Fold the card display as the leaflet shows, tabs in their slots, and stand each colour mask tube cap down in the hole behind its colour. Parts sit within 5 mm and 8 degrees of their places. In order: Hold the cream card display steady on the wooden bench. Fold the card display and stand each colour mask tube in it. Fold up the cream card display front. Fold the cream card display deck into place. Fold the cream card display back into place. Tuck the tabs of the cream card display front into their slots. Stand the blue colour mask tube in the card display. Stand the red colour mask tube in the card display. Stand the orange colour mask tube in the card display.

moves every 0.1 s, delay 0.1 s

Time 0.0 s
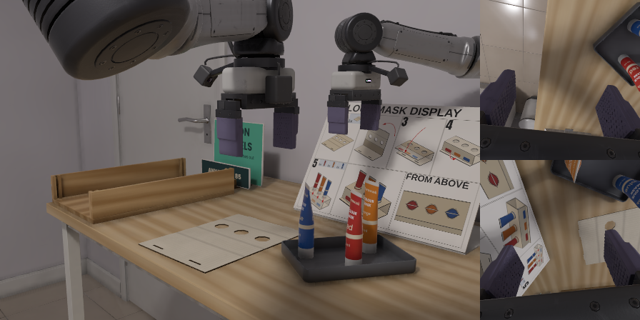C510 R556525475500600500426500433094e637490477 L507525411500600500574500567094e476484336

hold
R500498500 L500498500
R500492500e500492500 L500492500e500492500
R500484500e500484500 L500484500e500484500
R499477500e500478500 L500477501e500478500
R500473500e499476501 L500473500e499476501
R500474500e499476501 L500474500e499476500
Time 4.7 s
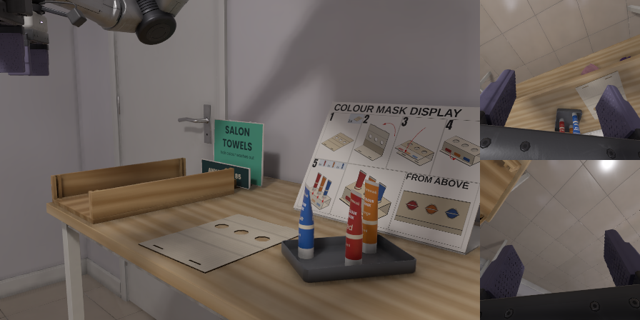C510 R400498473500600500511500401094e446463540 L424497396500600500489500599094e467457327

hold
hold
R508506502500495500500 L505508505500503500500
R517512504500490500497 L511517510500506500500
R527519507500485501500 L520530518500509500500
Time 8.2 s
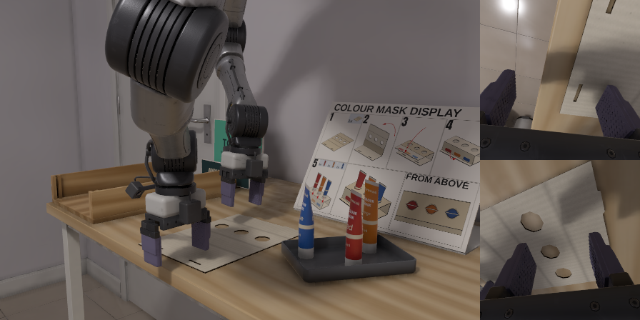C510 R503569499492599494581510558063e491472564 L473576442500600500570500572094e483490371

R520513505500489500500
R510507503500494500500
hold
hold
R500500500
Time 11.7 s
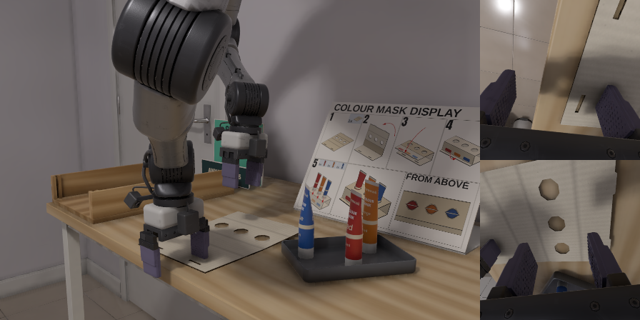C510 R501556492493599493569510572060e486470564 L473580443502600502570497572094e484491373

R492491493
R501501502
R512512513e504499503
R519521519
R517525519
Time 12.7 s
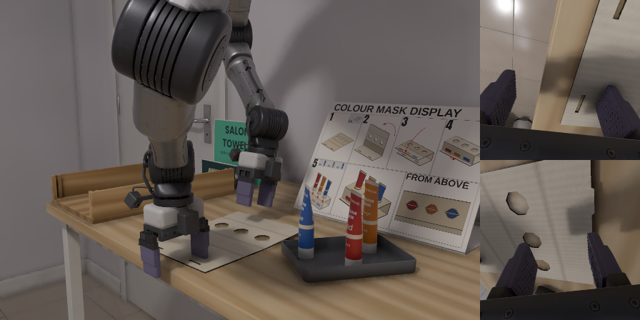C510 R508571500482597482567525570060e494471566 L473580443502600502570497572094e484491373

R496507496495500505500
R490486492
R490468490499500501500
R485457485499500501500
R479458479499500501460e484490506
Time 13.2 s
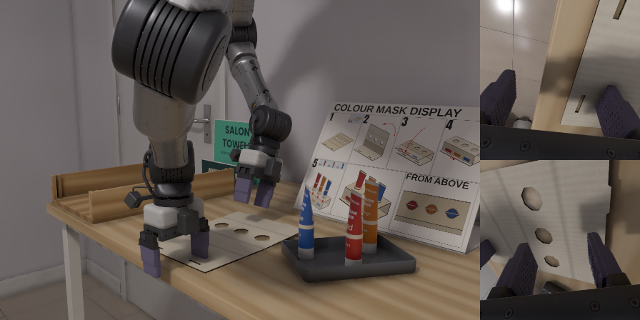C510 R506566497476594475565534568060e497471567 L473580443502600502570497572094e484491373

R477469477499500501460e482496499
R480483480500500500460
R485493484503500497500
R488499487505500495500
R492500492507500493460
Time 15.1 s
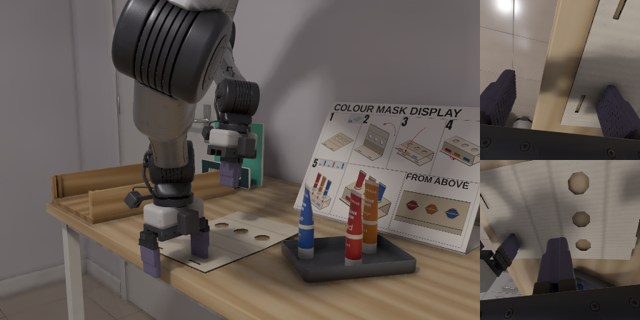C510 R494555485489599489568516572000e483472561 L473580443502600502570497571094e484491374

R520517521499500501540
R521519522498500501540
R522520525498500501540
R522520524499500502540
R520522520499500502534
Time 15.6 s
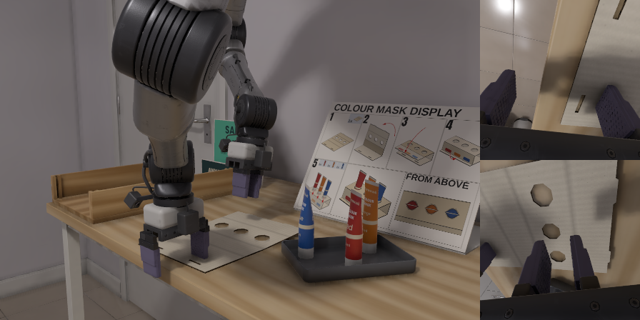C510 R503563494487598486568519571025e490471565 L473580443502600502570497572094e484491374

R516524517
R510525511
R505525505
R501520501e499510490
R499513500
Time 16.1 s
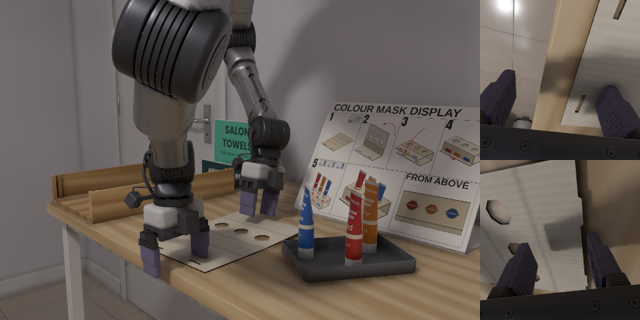C510 R510576501486598485567521571059e496473564 L473580443502600502570497572094e484491374

R496506498
R495502496
R495500495
R495500495
R497499497
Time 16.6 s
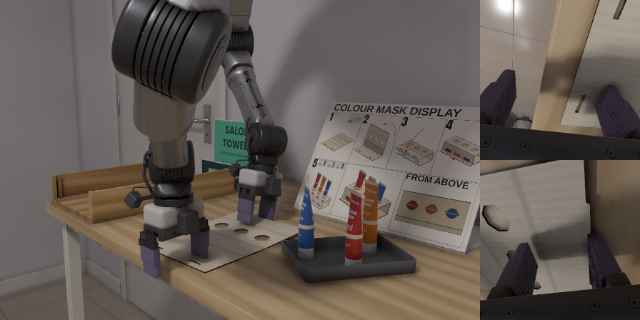C510 R508579500486598486567520571060e495476561 L473580443502600502570497572094e484491373

R496497496
R496493496
R496488496
R495482495498500501500
R493477493
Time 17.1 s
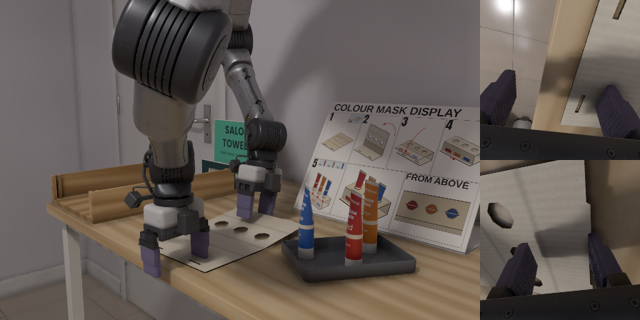C510 R508576500486598487568519571060e494475562 L473580443502600502570498572094e484491373

R492473491
R490472489
R489473488
R488476487
R488481487
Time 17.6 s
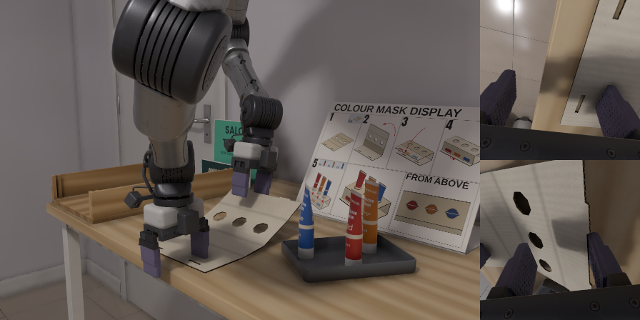C510 R505562497486598486568519571060e492470567 L473580443502600502570498572093e484491373

R488486488
R491492491
hold
hold
hold
R498501498496500504500
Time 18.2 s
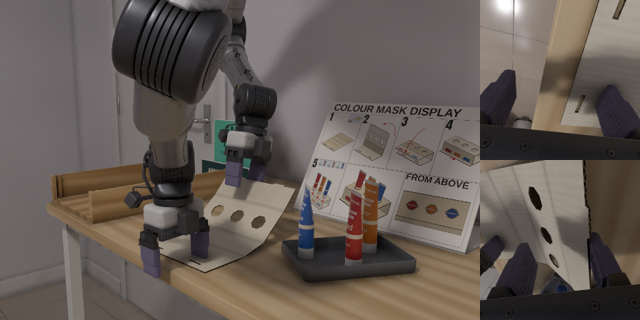C510 R502557493486598485568520571060e490469567 L473580443502600502570497572094e484491373

R498502498493500507500
R497500498492500508500e506498504
R495497495492500507460
R488494488495500505460
R483493483498500502460
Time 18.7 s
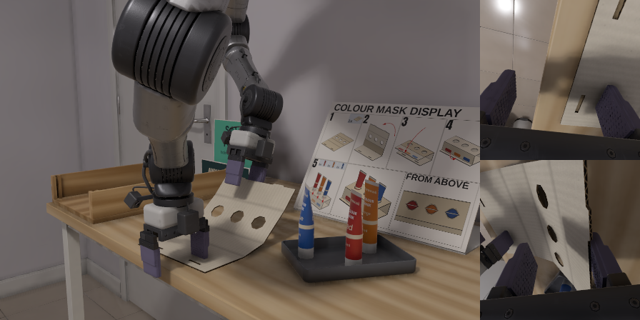C510 R502557493477594476565533568060e493468569 L473580443502600502570497572094e484491373

R481495481501500499500
R485499484504500496460
R490501489507500493460
R495500494508499492463
R498500497507499493500
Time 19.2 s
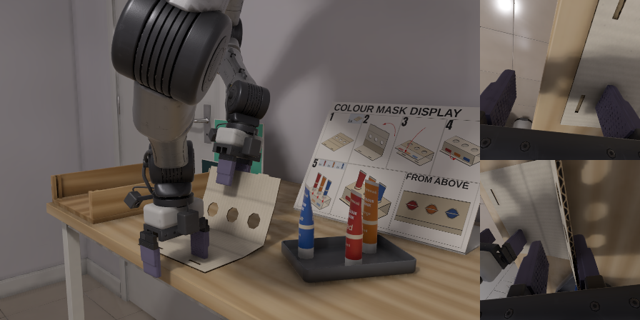C510 R495555486481596481567527569028e487471564 L473580443502600502570497572094e484491373

R500500500506500494500
R500500500
hold
L501506499
hold
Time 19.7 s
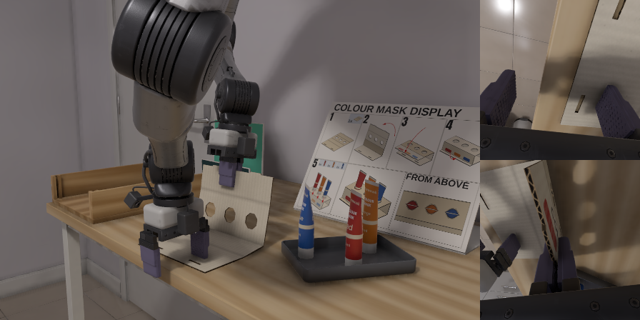C510 R494555485489599488568516571002e483472562 L473580443502600502570497572094e484491373

hold
R497495497503500497500
R493490493507500494500
R488485489510500491500
R486482486511500490500
R484482484512500489500
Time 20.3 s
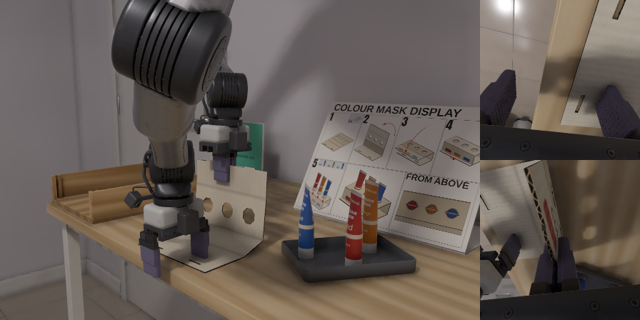C510 R492551483496600496569505572002e479473558 L473580443502600502570497572094e484491373

R484485484512500489500
R486489486510500491500
R490492490508499493500
R497500497506500495500
R503506503505500496500
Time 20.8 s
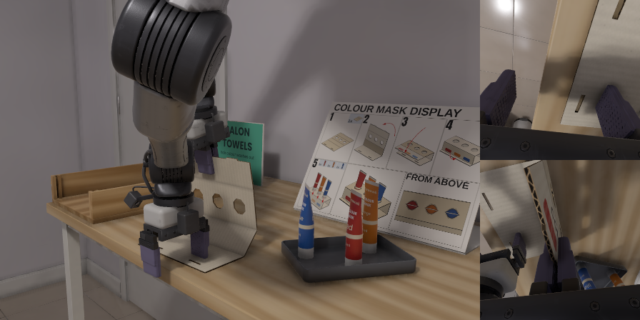C510 R485545475514598515568480571002e468476547 L473580443502600502570497572094e484491373

R506515507505500495500
R506520506506500495500
R504520505505500496500
R504515504504500496500
R509511509506500494500
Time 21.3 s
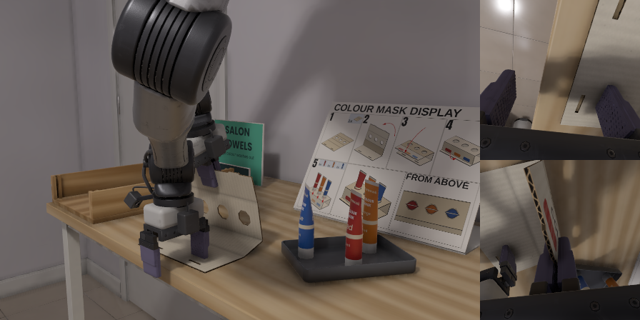C510 R487553477522595522566469569002e468479543 L473580443502600502570497572094e484491373

R515509516509500491500
R521510522512500489500
R524513525514500487500e503506492
R523519524515500486500
R521525522516500485500
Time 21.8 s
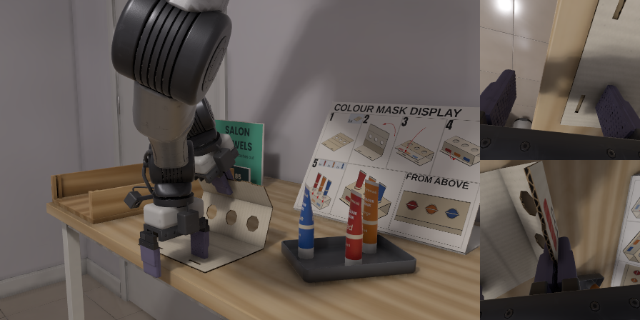C510 R495558486537585538559447561002e470481541 L473580443502600502570497572094e484491373

R517530518515500486500
R512532513513500488500
R507529508510499490500
R504523505508499493500
R502513503504500497500
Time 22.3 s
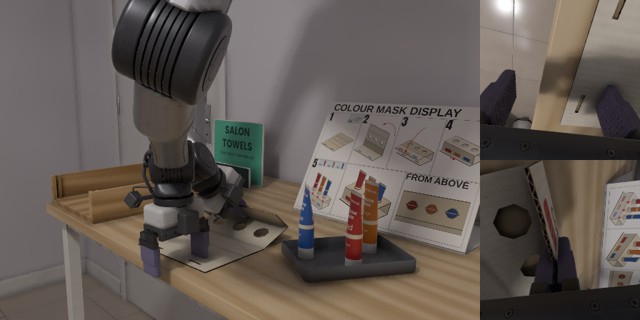C510 R502572493554564555544423546002e474488530 L473580443502600502570497572094e484491373

hold
R500501501
hold
R500499500
R498492499497499504500
R497483498493499508540
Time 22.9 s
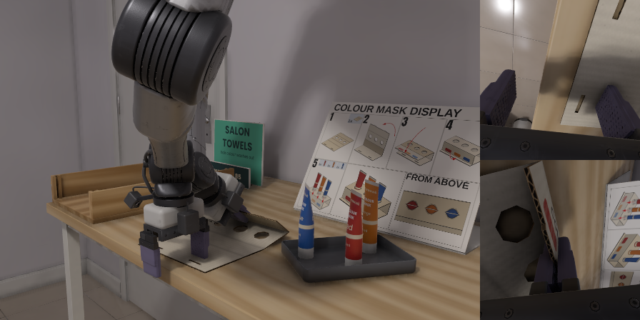C510 R502574493555562556543421545002e475489527 L473580443502600502570497572094e484491373

R495475495489499511540
R493471493487499513540
R491472492486499514540
R490473490486500514540
R489470488486500514540
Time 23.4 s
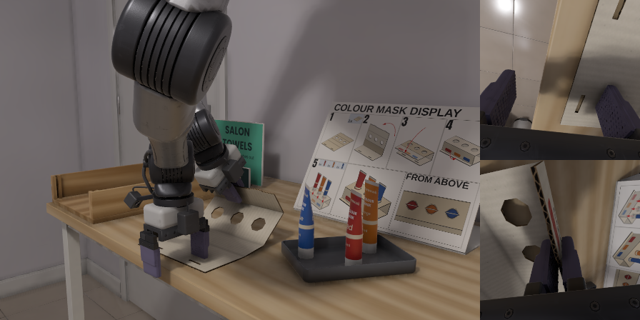C510 R498561490539582541557443559014e472482540 L473580443502600502570497572094e484491373

R489467489487500513540
R495472499487500513533
R503480510486500513500
R513489524486500513500
R518495532486500513500 L501505499
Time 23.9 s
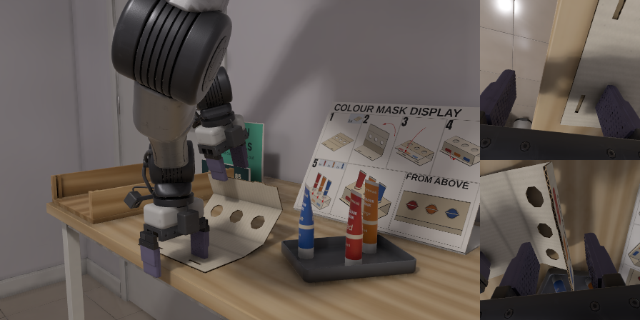C510 R496548488520595522566470569054e473474553 L473580443502600502570497572094e484491373

R521501536486500514500 L500499500
R520506534486500514500 L499492500498499502500
R517518527486500514500 L498485499
R511531519486500513500 L495482495e492494490
R507543511487499512500 L489484487
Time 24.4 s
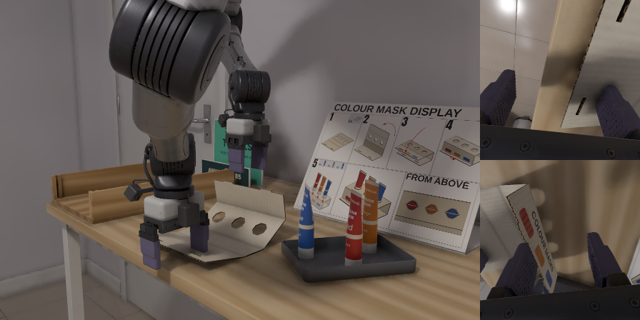C510 R505552505494600495569508572060e488461573 L472576443500600501569499572094e483491372

R503546505489499511500e516515492 L484489482
R502538501492500508500e512516489 L486502484
R501526500494500505500e509512492 L492514491
R501513502 L497519497
R500505502 L498517498
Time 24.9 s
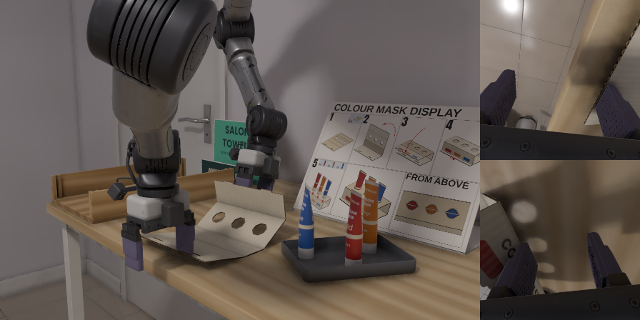C510 R507570507480596479566529569060e496467570 L467576436500600500569500572094e480488367

R500500499500500501500 L498513498
R500500500 L499511499
L500507500
hold
hold
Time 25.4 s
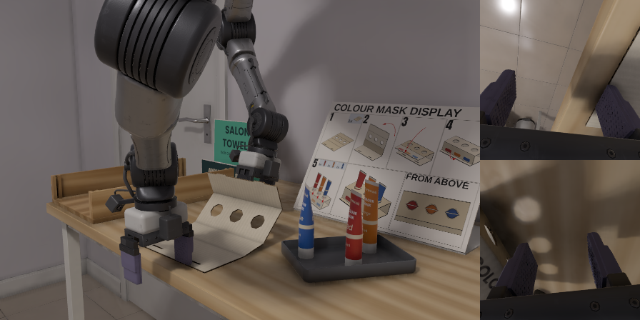C510 R507570507480596479566529569060e497467570 L466580436501600501569498572094e481489369

R493501493495500504500 L500507500
R486502485491501509500 L500508500
R481501480488501512500
R480500479487500513500
R478496478488500512500
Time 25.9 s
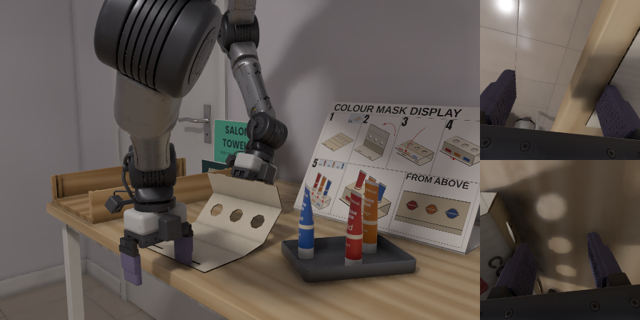C510 R501571501468589467562546564060e499469569 L466580436502600502569497572094e481489369

R477494476489500510500
R475495474491500508500
R474499475493500508500e494511488
R475503475494500506500e492513485
R476507477496500504500e492514483
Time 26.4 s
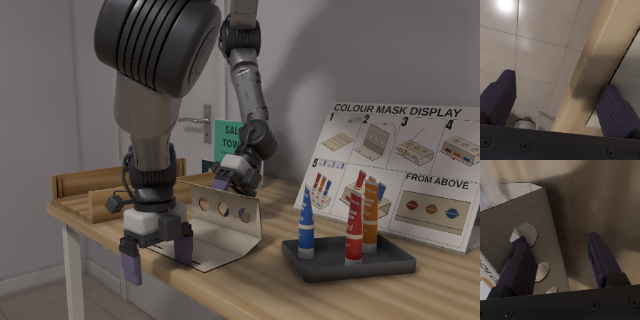C510 R489569488454575453552566554060e501473565 L466580436502600502569497572094e481489369

R477508478501500500500e488513484
R479506481505501496500e482510485
R483501485509501491500
R488496489512500489528
R491493491511499490500
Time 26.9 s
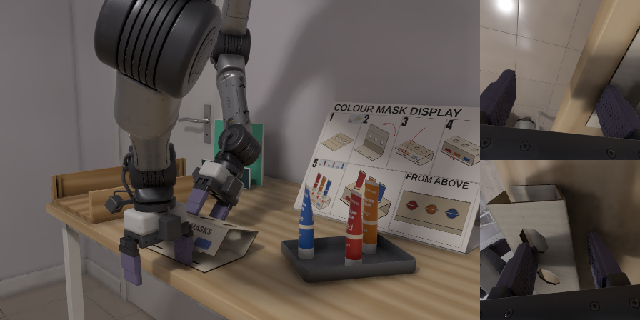C510 R479571478458580457556560557060e493478558 L466580436502600502569497572094e481489369

R492492492507499493533
R491493492504500495500
R491493491
R491493492
R494495493
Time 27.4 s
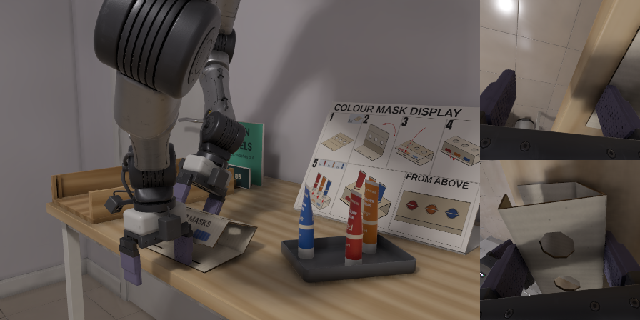C510 R475568474466587465561549562084e483477555 L466580436502600502569497572094e481489369

R496496497498500503500
R499496499495500505497
R502498502496500504500
R501499501499500501490
R501500501500500500490
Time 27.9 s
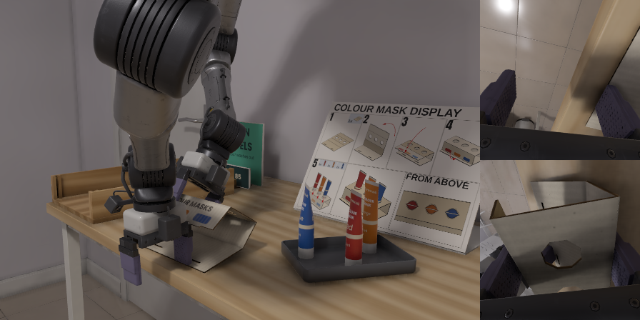C510 R474566473462584461558555560091e485477556 L466580436503600503569496572094e481489369

R500500500500500500506
hold
hold
hold
R500500500500500500497
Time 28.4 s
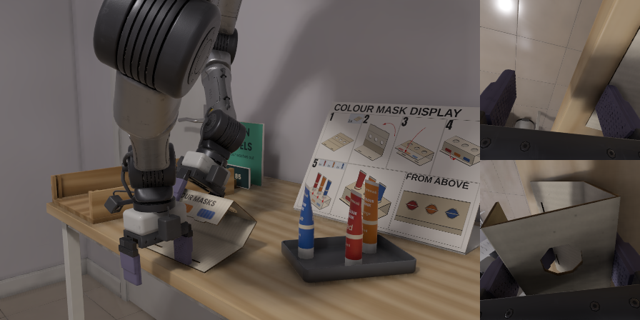C510 R474565473462584461558555560093e485477556 L466580436503600503569496572094e481489369

hold
hold
hold
R500500500500500500497
hold
R500500500500500500497
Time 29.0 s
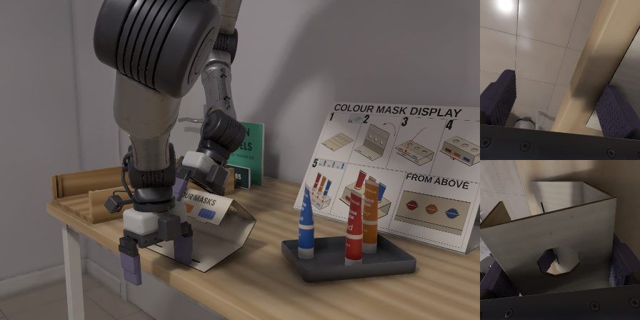C510 R474565473462584461558555560088e485477556 L466580436503600503569496572094e481489369

hold
R500500500500500500497
hold
R500501500500500500497
hold
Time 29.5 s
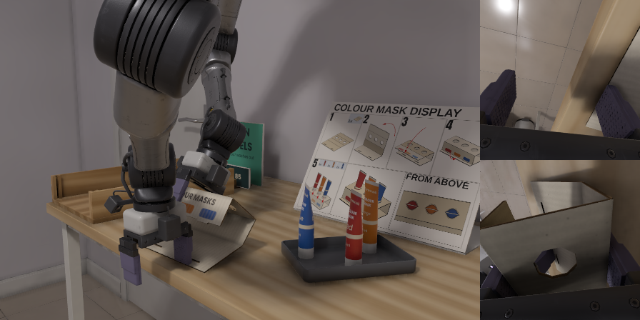C510 R474565473462584461558555560082e485477556 L466580436503600503569496572094e481489369

R500500500500500500497
R500500500
R500501500
R498509498505500495500
R496518496510500490500
R494518494513500487500
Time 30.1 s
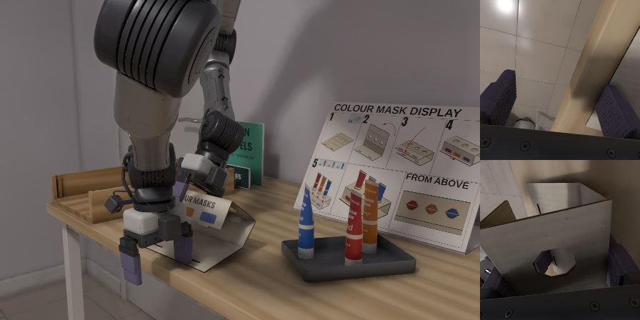C510 R474568473465587464560550563082e484478555 L466580436502600503569496572094e481489369

R494512494514500487500
R494506494513500487500
R494505494513500487500
R495505495512500488500
R495506495512500489500
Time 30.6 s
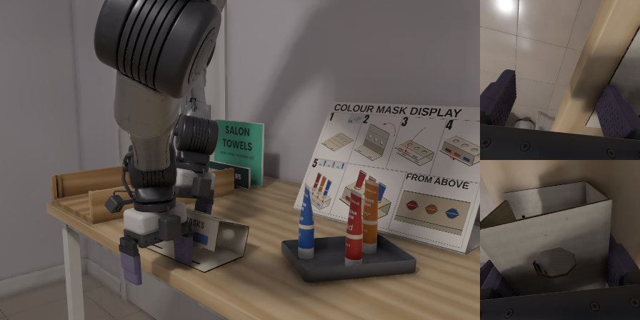C510 R471572470486598486568519571082e471479544 L466580436502600502569497572094e481489369

R497506497510500491500
R497505497507500493500
R498505498504500496500
R498507498
R499510499
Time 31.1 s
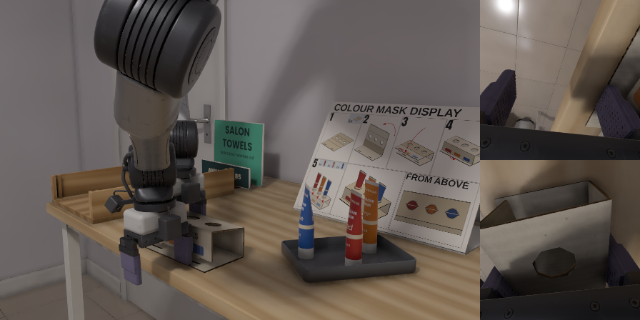C510 R470574469499600499569501572082e464480535 L466580436502600502569497572094e481489369

R499512500e500503494
R499513500
R499514500
R500512500
hold
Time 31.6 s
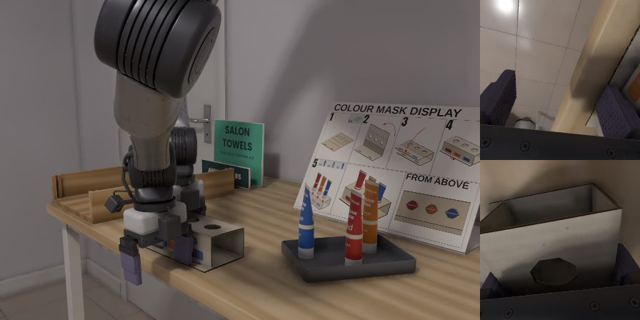C510 R470578469500600499569501572083e463481533 L466580436502600503569497572094e481489369

R500506500499501501507
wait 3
R500504500
hold
hold
R501502501500501500512
R502500502501501499500
hold
hold
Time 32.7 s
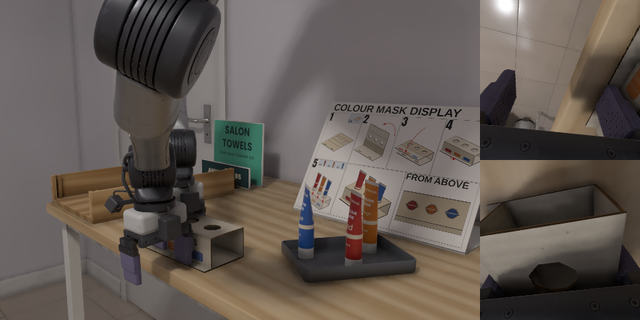C510 R470579469500600500569500572087e464481532 L466580436502600503569497572094e481489369

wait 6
R501500500
hold
hold
R501491501 L499501498
R501481501 L497493497
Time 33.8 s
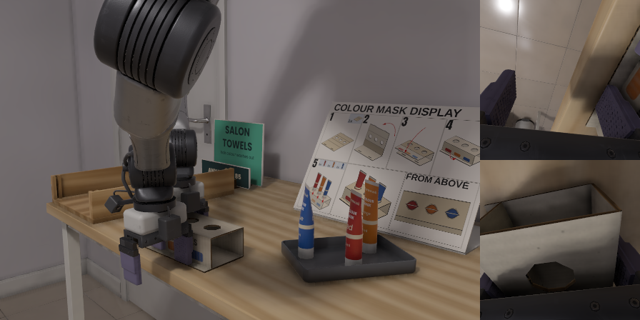C510 R470578469500600500570500572094e464481533 L466580436502600502569497572094e481489369

R499473501 L496480497
R498469500 L495467498e489491484
R499462500 L496456497e487487480
R500456501 L497449497e486486478
R496451501500499500500 L500446497e488486479
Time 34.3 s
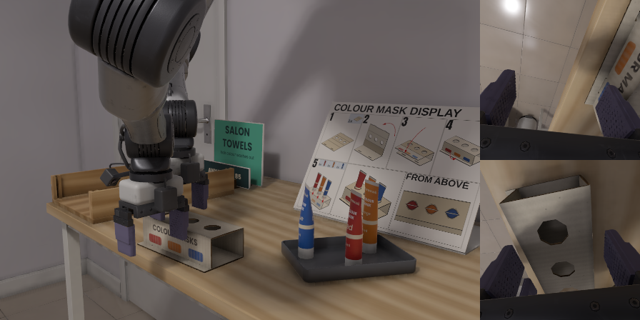C510 R470562469500600500570500572094e461476539 L464566435500600500569500572094e477486363

R491451502500497500500 L503448499500502500497e489488483
R479456505500494500500 L518456502500507500500e493491489
R468463508500491500500 L534467504500512500500
R458472511501488500500 L547481508500515499500
R454479512501486500500 L552493509499517499500
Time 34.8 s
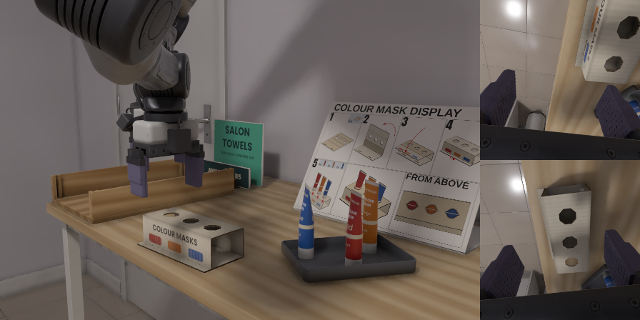C510 R461540472500600500562500578094e453465547 L473544435499600501577500564091e473481355

R451483513500486500500 L554499510499518500497
R451483514500486500500 L555500510500518500500e509511515
R453484512500487500500 L554499510500517499497e509510517
R457485510500488500500 L554499510500517499500e511511519
R468489509500491500500 L555500510500517500497e514512521
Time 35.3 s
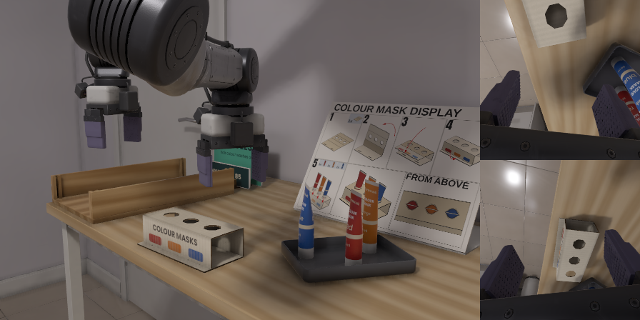C510 R436531478500600500542500591094e444450551 L500542440500600500593500538085e478486361

R479493506500493500500 L554500510500517500500
R490496503 L551499509500517500497
R496499501 L547499508500516499500
L536500506500512499497
L524500504500508500500
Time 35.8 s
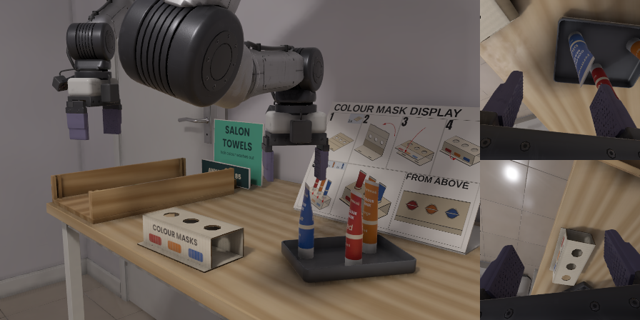C510 R428528480500600500534500594094e441444552 L526542445500600500600500509076e486492373

L511500502500504500497
L504500501
L500501500500500500497
hold
R500500500 L500500500500500500497
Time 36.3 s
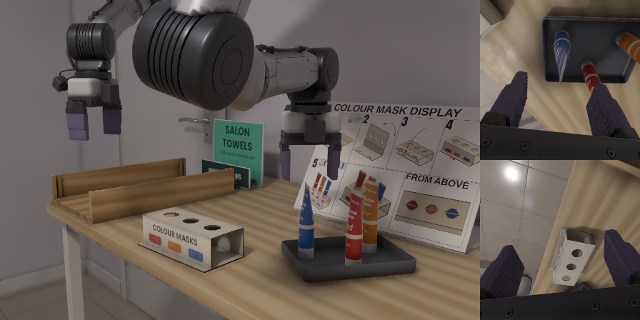C510 R428528480500600500534500594094e442445552 L530542446500600500600500504070e489493376

Le497499502
L500500500500500500497
R499500499
L500500500500500500497
hold
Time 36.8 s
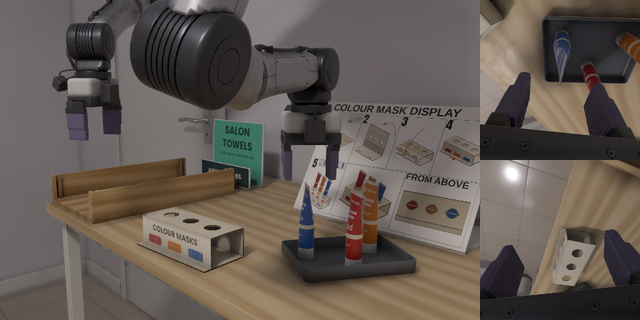C510 R428528480500600500534500594094e441445551 L531542446500600500600500504061e488493376

L500500500500500500497
hold
L500505502500500500497
L500513506
L500520509500500500497
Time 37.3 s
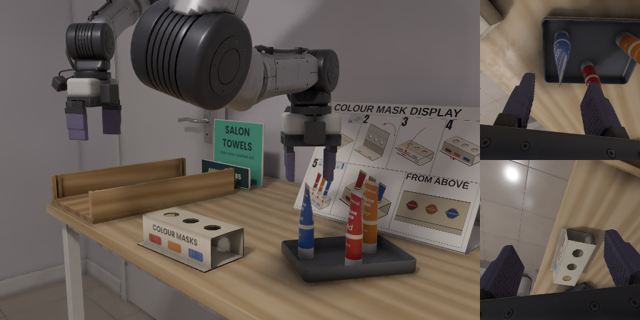C510 R428528480500600500534500594094e441445551 L531543446500600500600500504055e488493376

L501525508
L501525504500500500497
L500523501
L499515501500500500497
L500507500
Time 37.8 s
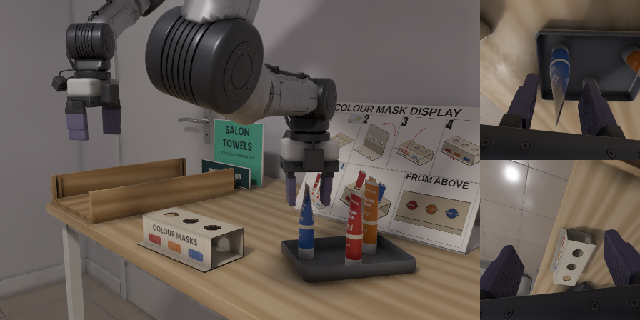C510 R428528480500600500534500594094e441445551 L531555449500600500600500504046e491495379

L501501500500500500497
hold
L500500500500500500497
hold
L500500500500500500497
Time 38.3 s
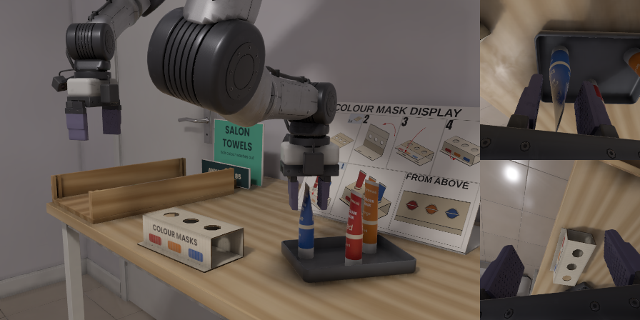C510 R428528480500600500534500594094e441445551 L531556449500600500600500504040e492495379

hold
L500500500500500500497
hold
L500500500500500499497
hold
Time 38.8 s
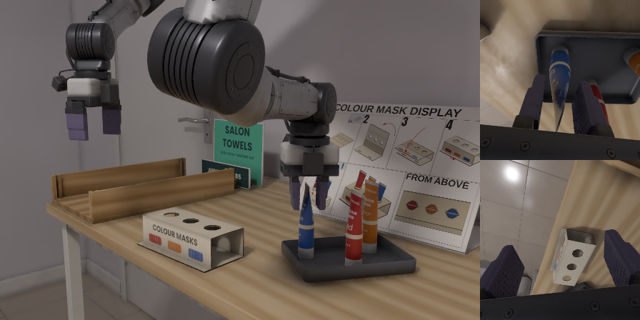C510 R428528480500600500534500594094e441445551 L531556449500600500600500504031e492495379

L499500500500500500497
L500500500
L500500500500500500497
hold
L500500500500500500497
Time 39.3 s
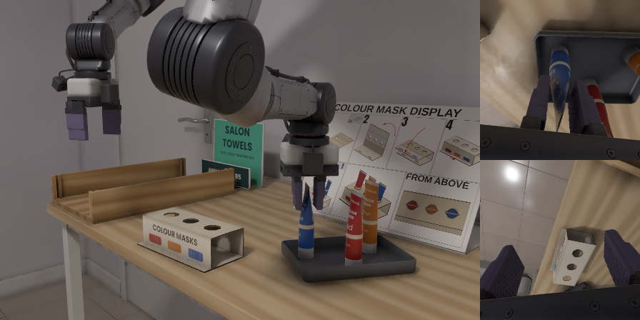C510 R428528480500600500534500594094e441445551 L531556449500600500600500504025e492495379

hold
L500500500500500500497
hold
L500500500500500500497
hold
